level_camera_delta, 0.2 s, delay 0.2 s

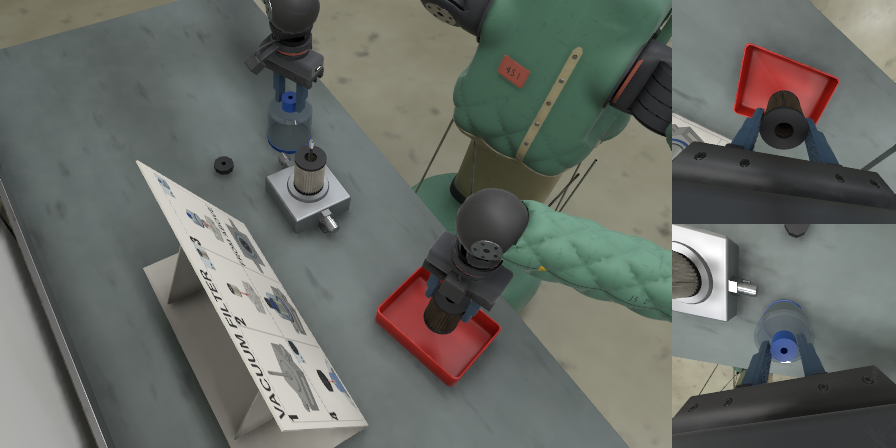R -19 790 828, 1 100 0, -85 0 53, 36. L 242 776 401, 0 100 0, 80 0 -60, 54. Camera 897, 7 82 56, 100 -9 0

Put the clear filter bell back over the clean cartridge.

R500497500499500501464 L500500500500500500491
